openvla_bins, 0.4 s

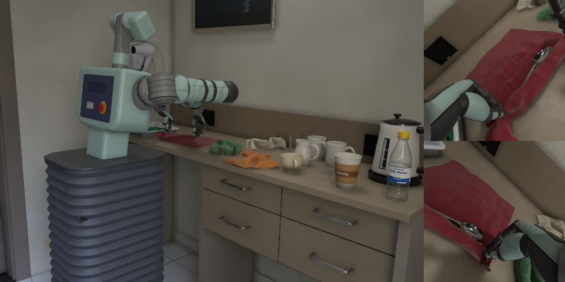R -81 -28 1950, -31 95 3, 68 19 71, 0, tips 13 36 105, 18 44 106, 4 38 104. L -236 -46 2087, -15 99 -7, -69 -16 -70, 0, tips 12 -34 105, 18 -40 105, 4 -40 105. Base. Camera 1259, 2 -98 -20

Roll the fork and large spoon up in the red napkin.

139 128 139 118 126 140 0 128 128 128 128 128 128 128 128 128 137 127 136 117 125 141 0 128 128 128 128 128 128 128 128 128 128 128 128
